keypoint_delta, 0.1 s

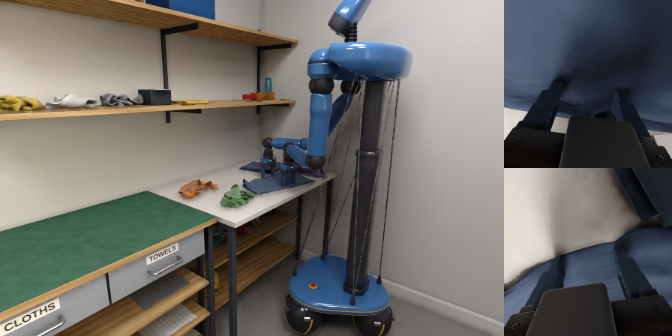R 110 567 1962, 0 100 0, 83 0 56, 70. L 227 566 1788, 0 100 -1, 83 0 56, 70. Base. Camera 1383, 0 25 97, 100 -1 0

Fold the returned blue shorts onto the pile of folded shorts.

R500499500 L500500500500500500500500500 B500500500
